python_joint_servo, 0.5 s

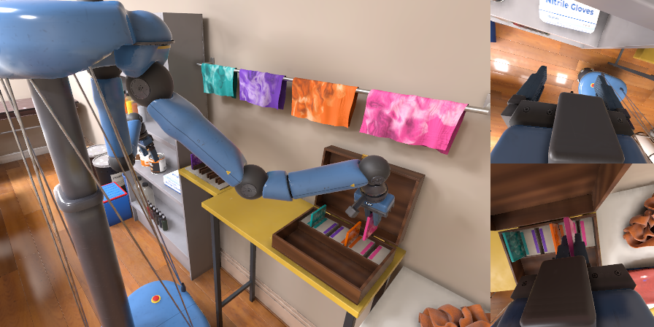R joints 47 39 69 19 -92 -48, 567 -622 162, 42 4 -91, 9 -100 0, 12. L joints 60 -9 119 12 -100 -47, 281 479 53, 25 5 -97, 18 -98 0, 94. Torso joints 755. Base. Camera -179 -928 693, 56 70 -44, 79 -62 1
right.servo_j([0.812, 0.685, 1.201, 0.339, -1.605, -0.841])
right.gripper.move(0.012)
left.servo_j([1.053, -0.157, 2.075, 0.202, -1.743, -0.822])
left.gripper.move(0.094)
torso.move(0.755)
base.move(0.000, 0.000, 0.000)

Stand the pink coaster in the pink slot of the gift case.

right.servo_j([0.820, 0.712, 1.030, 0.340, -1.466, -0.896])
right.gripper.move(0.000)
